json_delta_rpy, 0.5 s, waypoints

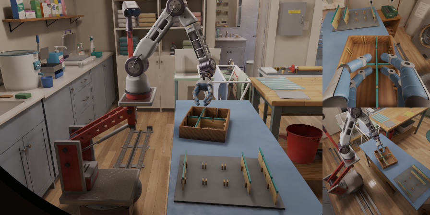R 639 -270 139, -17 -75 -64, -98 22 1, 20, tips 18 -18 147, 18 18 147, -18 18 146, -18 -18 147. Base. Camera 535 -1729 620, -8 94 -33, 100 7 -2

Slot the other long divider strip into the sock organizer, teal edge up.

{"arm": {"position": {"x": -0.3, "y": 0.3, "z": 0.7}, "rotation": {"roll": -0.1, "pitch": 0.1, "yaw": -0.1}, "thumb": {"thumb_x": 0.0, "thumb_y": -0.2, "thumb_z": 0.2}, "index": {"index_x": 0.0, "index_y": 0.7, "index_z": 0.0}, "middle": {"middle_x": 0.0, "middle_y": 0.4, "middle_z": 0.4}, "ring": {"ring_x": 0.0, "ring_y": -0.7, "ring_z": 0.0}}, "base": {"forward": 0.0, "left": -11.9, "turn_left": 0.0}}
